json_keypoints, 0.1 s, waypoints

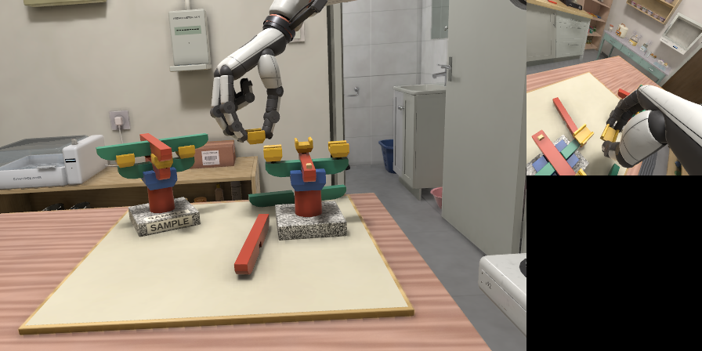R 633 -88 191, -5 16 -99, 95 30 0, 28, tips 21 40 176, 33 90 178, 9 88 178, -14 58 81, -31 59 73. Base. Camera 611 768 324, 1 -97 -25, -100 1 -6
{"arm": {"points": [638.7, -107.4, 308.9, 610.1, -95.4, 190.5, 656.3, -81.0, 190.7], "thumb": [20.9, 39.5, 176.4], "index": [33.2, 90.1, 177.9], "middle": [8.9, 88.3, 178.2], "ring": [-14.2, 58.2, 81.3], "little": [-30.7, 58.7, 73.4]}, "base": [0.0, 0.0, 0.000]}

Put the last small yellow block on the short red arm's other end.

{"arm": {"points": [618.8, -90.5, 327.3, 602.0, -70.4, 208.9, 636.0, -70.4, 209.0], "thumb": [21.9, 51.2, 173.4], "index": [33.2, 84.2, 175.9], "middle": [8.7, 82.2, 176.1], "ring": [-14.8, 60.0, 80.2], "little": [-30.3, 58.9, 72.3]}, "base": [-0.4, 0.0, 0.000]}
